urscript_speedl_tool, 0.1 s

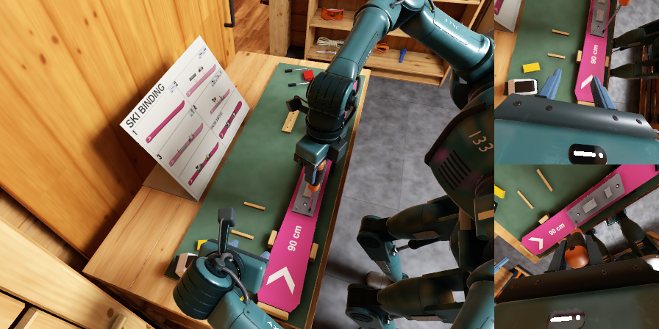R 110 534 408, -1 100 1, 67 0 74, 33. L -37 577 250, 24 79 57, 92 0 -39, 56. Base. Camera 745, -5 77 63, 100 7 0

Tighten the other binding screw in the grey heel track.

speedl(in_tool([-0.001, 0.006, 0.001, -0.03, -0.01, 2.04]), a=5) # right
rq_move(255) # right
speedl(in_tool([0.000, 0.000, 0.000, 0.00, 0.00, 0.00]), a=5) # left
rq_move(125) # left
set_base([0.000, 0.000, 0.00])
